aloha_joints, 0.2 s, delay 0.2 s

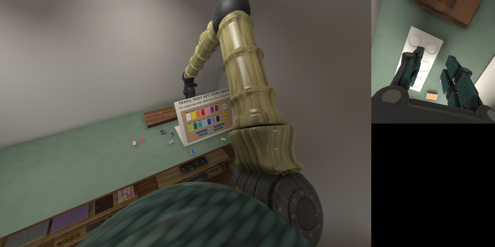R joints 124 27 -3 84 -31 -38 93, 794 -543 69, -1 -12 -99, -100 4 0, 44. Torso joints 659. Base. Head -33 48. Camera 116 -44 726, 56 -37 -74, -55 -83 0
[2.160, 0.464, -0.048, 1.465, -0.538, -0.666, 1.620, 0.40, 0.659, 0.000, 0.000, 0.000, -0.584, 0.832]

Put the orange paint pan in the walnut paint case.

[2.178, 0.467, 0.025, 1.585, -0.521, -0.612, 1.611, 0.40, 0.659, 0.000, 0.000, 0.000, -0.583, 0.831]
